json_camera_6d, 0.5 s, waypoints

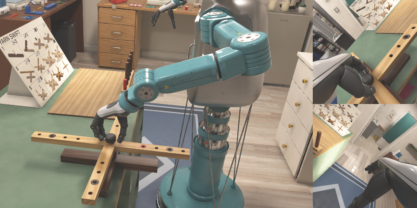R 42 -438 1783, -8 89 46, -98 -15 14, 96, tips 15 -12 123, 21 106 124, 4 106 125. L -136 99 962, -7 89 45, 96 18 -22, 39, tips 15 -19 125, 24 -74 125, 6 -74 125. Base. Camera 1436, 8 -89 -46
{"right": {"position": [0.042, -0.438, 1.783], "rotation": [-0.191, 0.436, -0.879, -0.979, -0.153, 0.137], "gripper": 0.096, "thumb": [0.015, -0.012, 0.123], "index": [0.021, 0.106, 0.124], "middle": [0.004, 0.106, 0.125]}, "left": {"position": [-0.136, 0.099, 0.962], "rotation": [0.276, -0.420, 0.865, 0.959, 0.183, -0.217], "gripper": 0.039, "thumb": [0.015, -0.019, 0.125], "index": [0.024, -0.074, 0.125], "middle": [0.006, -0.074, 0.125]}, "base": [0.000, 0.000, 0.000]}

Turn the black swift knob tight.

{"right": {"position": [0.042, -0.438, 1.783], "rotation": [-0.192, 0.435, -0.880, -0.978, -0.154, 0.137], "gripper": 0.096, "thumb": [0.015, -0.012, 0.123], "index": [0.021, 0.106, 0.124], "middle": [0.004, 0.106, 0.125]}, "left": {"position": [-0.136, 0.097, 0.963], "rotation": [0.166, -0.440, 0.883, 0.983, 0.142, -0.114], "gripper": 0.032, "thumb": [0.015, -0.025, 0.125], "index": [0.024, -0.069, 0.125], "middle": [0.006, -0.069, 0.125]}, "base": [0.000, 0.000, 0.000]}
